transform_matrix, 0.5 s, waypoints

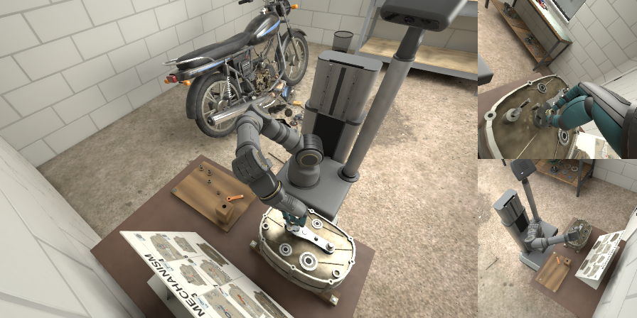R 404 104 137, -1 5 -100, -18 98 5, 2, tips 13 29 105, 13 51 106, 6 36 62. Base. Camera 700 189 695, -52 -44 -73, -60 79 -6
matrix: -0.983 -0.183 -0.012 0.404 -0.184 0.982 0.052 0.104 0.002 0.053 -0.999 0.137; gripper: 0.002; thumb: 0.013 0.029 0.105; index: 0.013 0.051 0.106; middle: 0.006 0.036 0.062
base: 0.000 0.000 0.000

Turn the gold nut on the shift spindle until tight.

matrix: -0.720 0.693 0.032 0.402 0.693 0.720 0.037 0.103 0.003 0.049 -0.999 0.136; gripper: 0.000; thumb: 0.015 0.046 0.099; index: 0.016 0.033 0.099; middle: 0.006 0.036 0.057
